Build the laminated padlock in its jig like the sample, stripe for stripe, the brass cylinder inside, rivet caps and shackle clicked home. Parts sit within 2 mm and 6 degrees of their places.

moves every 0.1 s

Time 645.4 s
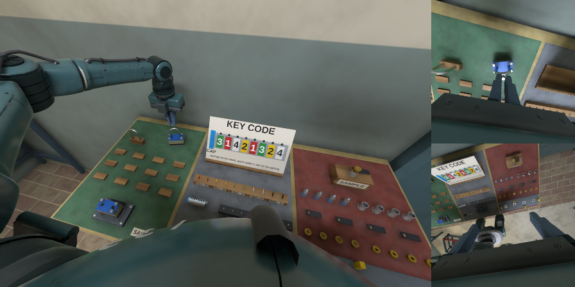C548 R572512288500600500597500474110e606484227 L451612373500600500596500473008e406538319 E514548

L473499456e456491474
L473504455
L473506455
L473506455
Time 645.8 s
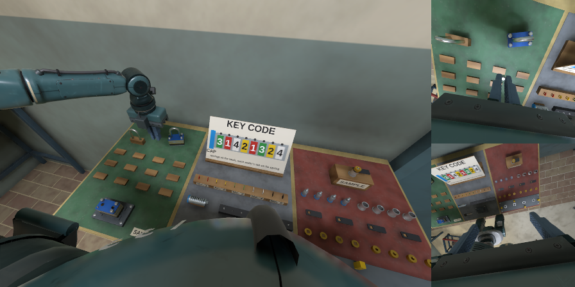C548 R572512288500600500597500474110e606484227 L439613354500600500596500474008e388536308 E514548

L473506454
L473506454
L473506455
L473505455
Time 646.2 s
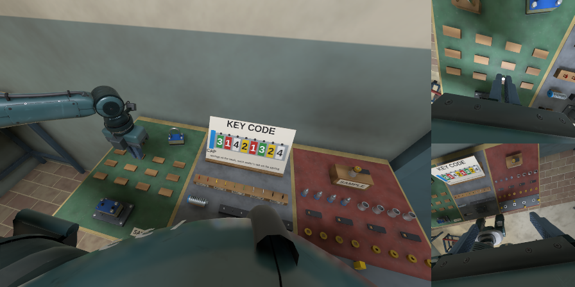C548 R572512288500600500597500474110e606484227 L428615335500600500596500473008e374537292 E514548

L473505455
L473506455
L472506455
L473506455e487503443
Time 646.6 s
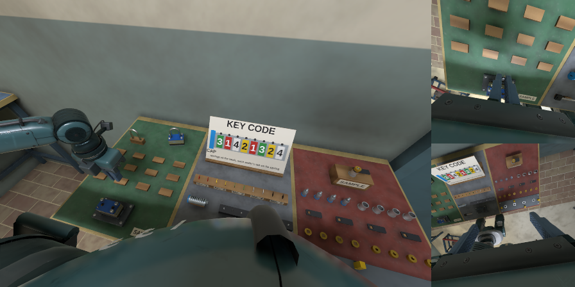C548 R572512288500600500597500474110e606484227 L417617318500600500596500473008e364539270 E514548

L473507455e490503441
L476510460e495502447
L480515467e498499458
L487513479
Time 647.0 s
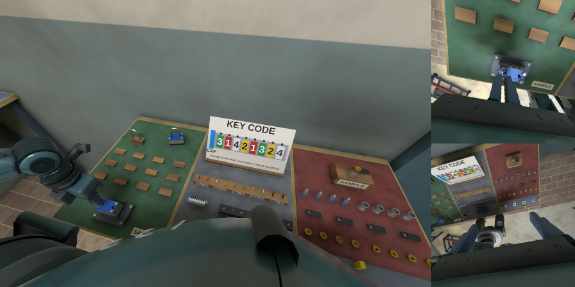C548 R572512288500600500597500474110e606484227 L406622300500600500596500473008e362539248 E514548

L494507491
hold
hold
hold
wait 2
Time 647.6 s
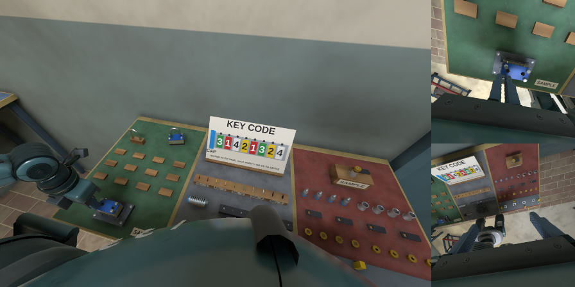C548 R572512288500600500597500474110e606484227 L406623299500600500596500473008e362539246 E514548

L500500500
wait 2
L500502500
L501504500
L501505500
L500505500
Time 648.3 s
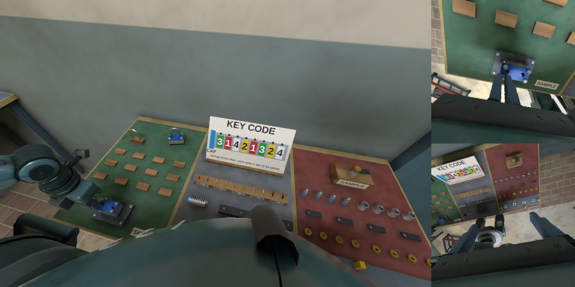C548 R572512288500600500597500474110e606484227 L406624299500600500596500473008e362539247 E514548

L499505500
L500504500
L500503500
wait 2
L500505500
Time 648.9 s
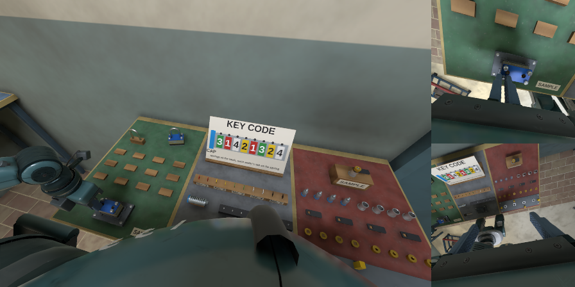C548 R572512288500600500597500474110e606484227 L406625299500600500596500473008e361539248 E514548

L500507499
L500508499
hold
hold
L500504500
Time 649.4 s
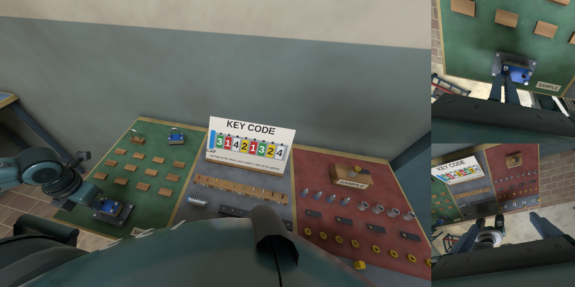C548 R572512288500600500597500474110e606484227 L406626299500600500596500473008e361539248 E514548

L500501500
L500500500
L500499500
L500498500
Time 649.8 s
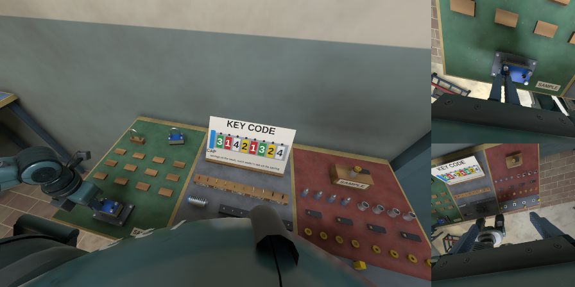C548 R572512288500600500597500474110e606484227 L406626299500600500596500473008e362539248 E514548

hold
hold
hold
L500499500500500500513
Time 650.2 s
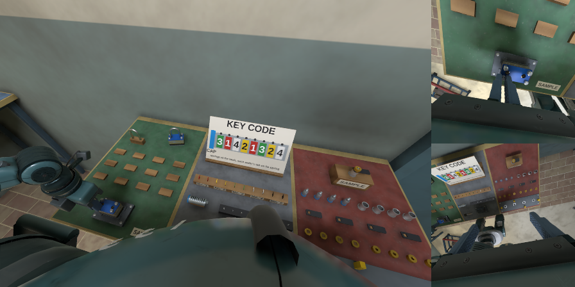C548 R572512288500600500597500474110e606484227 L406625299500600500596500473008e362539247 E514548

hold
hold
hold
L500496505500502500500
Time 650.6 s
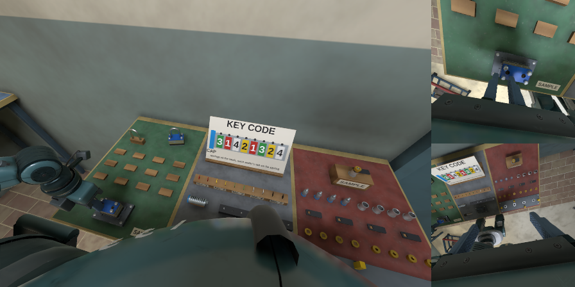C548 R572512288500600500597500474110e606484227 L406625299500600500596500473021e362539247 E514548

L501488514500507500500
L502485528500515500500
L502488542500523500500
L502492550500528500500
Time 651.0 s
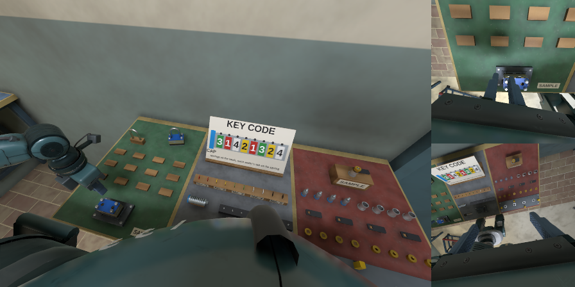C548 R572512288500600500597500474110e606484227 L406620313500600500586500450021e362539256 E514548

L503494552501530500500
L503495549501531500500
L502495547500531501500
L502496546500532501500
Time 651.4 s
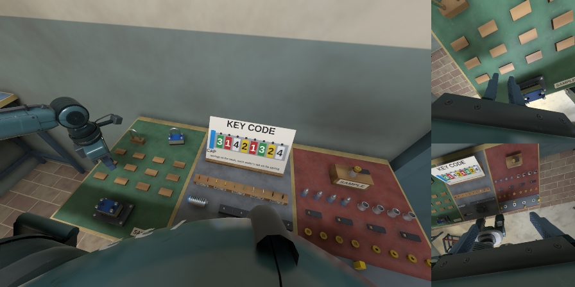C548 R572512288500600500597500474110e606484227 L408618334500600499555499417021e366539274 E514548

L502496545501532500500
Re500500499 L502496546501532500500e516495535
L502496547501532500500
L503495550501531500500
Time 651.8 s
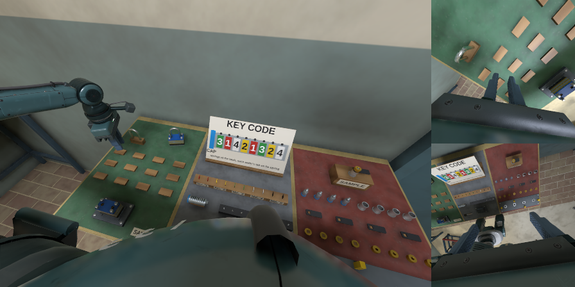C548 R572512288500600500597500474110e606484227 L409616351500600500517500402021e373537290 E514548

L503497551500530500500
L502497549501527501500
L502497544501522501500
L501498530501514500500
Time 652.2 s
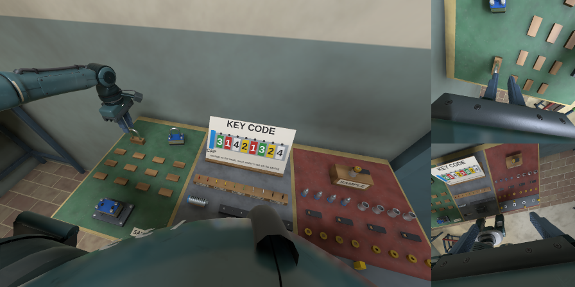C548 R572512288500600500597500474110e606484227 L410615373500600500476500403021e385538305 E514548

L501499514501506500500
L499500503
hold
L499500500500500500500
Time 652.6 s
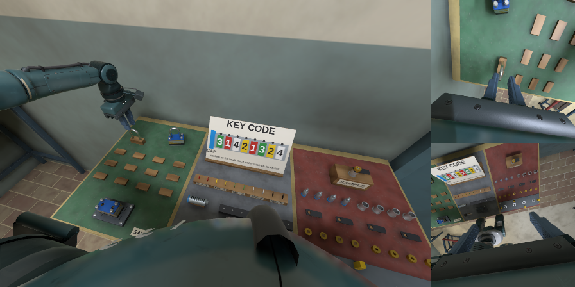C548 R572512288500600500597500474110e606484227 L410615375500600500473500404021e387538307 E514548

hold
hold
hold
L498505502
L496511505
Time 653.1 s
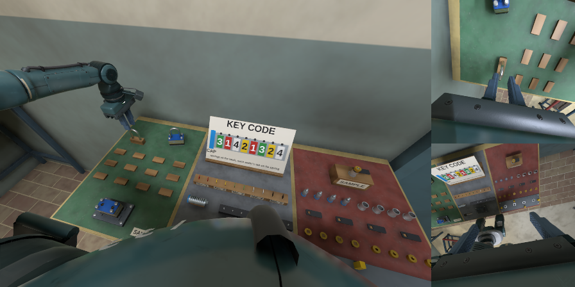C548 R572512288500600500597500474110e606484227 L410615375500600500473500404021e388539307 E514548

L497516505e507502506
L500517502e506502505
L500513500e503506503
L500509500e501506500
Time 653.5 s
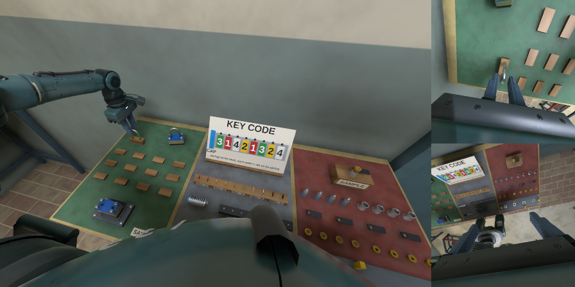C548 R572512288500600500597500474110e606484227 L409622377500600500473500404021e390541309 E514548

L500504500e501501501
L500502500e501499501
hold
hold
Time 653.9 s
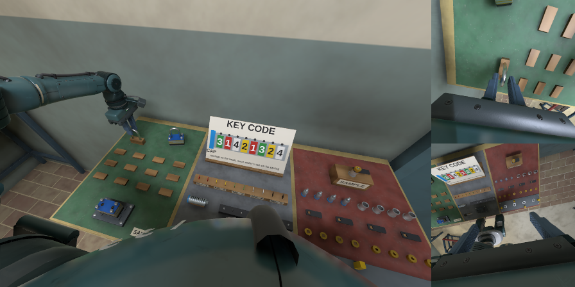C548 R572512288500600500597500474110e606484227 L409623377500600500473500404021e390541309 E514548

L500499500500499500479
hold
L500500500500500500500
hold
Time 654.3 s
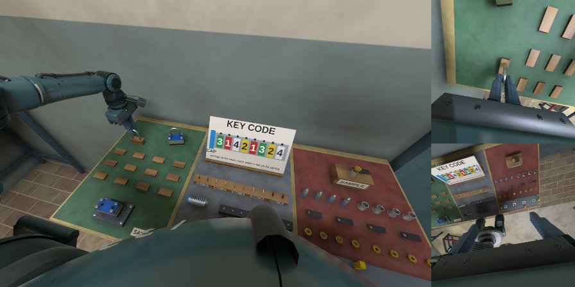C548 R572512288500600500597500474110e606484227 L409623377500600500474500403009e390541309 E514548

hold
hold
L500498500
L500490500
L500479497
